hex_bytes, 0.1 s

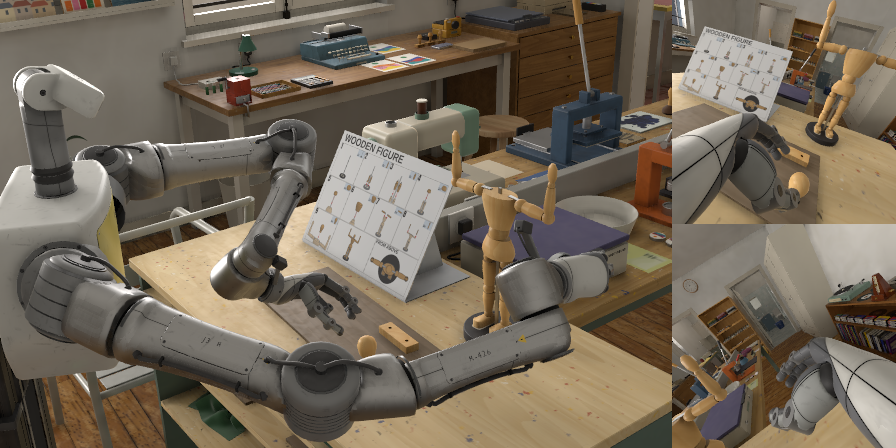R 351 659 1287, 0 39 92, 100 0 0, 39, tips 14 23 134, 26 78 136, 7 78 135, -11 43 71. L -24 838 1451, 69 66 -29, -39 0 -92, 50, tips 13 -17 134, 26 -84 135, 7 -84 135, -11 -43 72. Base. Camera 939, -2 40 91, 100 5 0

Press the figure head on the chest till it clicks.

800800800800800800A0A800800800800800800800800800800800800800800800800800800828800800800800800800800800800800800800800800800
